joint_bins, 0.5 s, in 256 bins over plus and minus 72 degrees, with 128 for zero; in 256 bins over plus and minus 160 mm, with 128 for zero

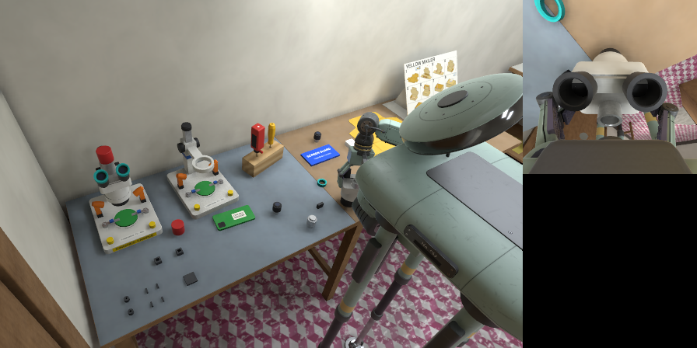R joints 104 102 -74 137 -56 98 -111, 434 -137 110, -22 14 -97, -55 -84 0, 96. Torso joints 620. Base. Camera -162 691 1036, 60 -40 -69, -50 -86 6

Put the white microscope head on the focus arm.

122 142 140 120 147 121 159 183 128 128 128 128
